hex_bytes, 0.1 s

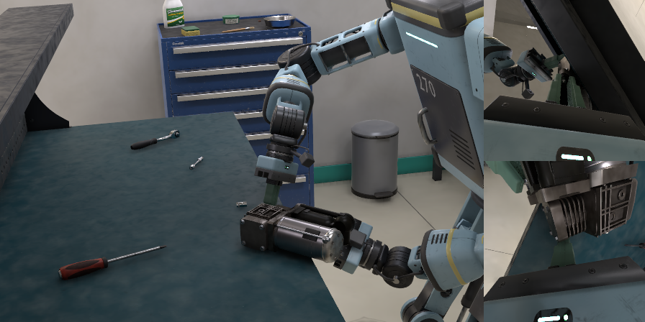R 26 660 1466, -26 91 -33, -52 -42 -74, 0. L 126 690 1425, -89 -37 27, -44 49 -76, 14. Base. Camera 697, -2 34 94, 100 5 0

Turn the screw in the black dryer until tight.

800800800800800800FFF8087F78017FD7FC59CC90800800800
